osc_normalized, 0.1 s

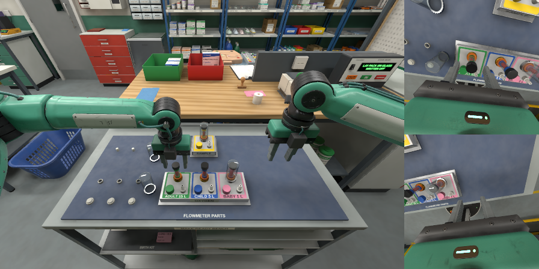R 457 -232 204, -2 1 -100, -1 -100 -1, 42. L 487 92 127, 1 1 -100, -1 -100 -1, 58. Base. Head 0 41. Camera 139 -1 569, 75 0 -66, 0 -100 0

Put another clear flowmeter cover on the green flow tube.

[0.000, 0.000, 0.000, 0.000, 0.000, 0.000, 0.24, 0.000, 0.003, 0.007, 0.000, 0.000, 0.000, -0.05, 0.000, 0.000, 0.000, 0.000, 0.000]
